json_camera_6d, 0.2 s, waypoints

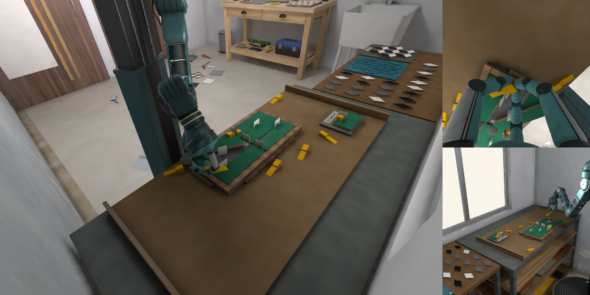R -51 64 664, 7 77 63, -71 -41 58, 10, tips 0 -18 152, 4 2 151, -15 9 151. Base. Camera 563, -7 -77 -64
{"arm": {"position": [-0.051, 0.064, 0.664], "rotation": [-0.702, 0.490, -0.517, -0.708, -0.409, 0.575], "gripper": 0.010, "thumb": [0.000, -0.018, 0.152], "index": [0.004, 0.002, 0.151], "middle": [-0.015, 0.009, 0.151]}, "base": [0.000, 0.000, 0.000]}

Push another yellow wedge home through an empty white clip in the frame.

{"arm": {"position": [-0.013, 0.024, 0.710], "rotation": [-0.523, 0.585, -0.619, -0.848, -0.289, 0.443], "gripper": 0.000, "thumb": [0.000, -0.010, 0.148], "index": [-0.005, -0.003, 0.145], "middle": [-0.003, 0.002, 0.145]}, "base": [0.000, 0.000, 0.000]}
